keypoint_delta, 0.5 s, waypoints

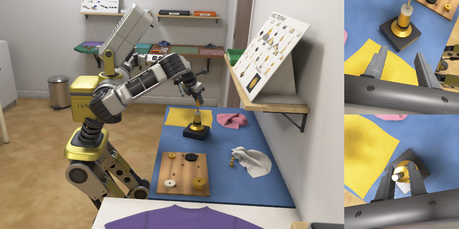R 147 561 1441, 40 87 30, 61 0 -79, 22. L 98 577 1585, 23 64 -73, -95 0 -30, 47. Base. Camera 751, 1 41 91, 100 -2 0

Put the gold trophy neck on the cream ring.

R500513500504499495496499505 L500500500 B500500500
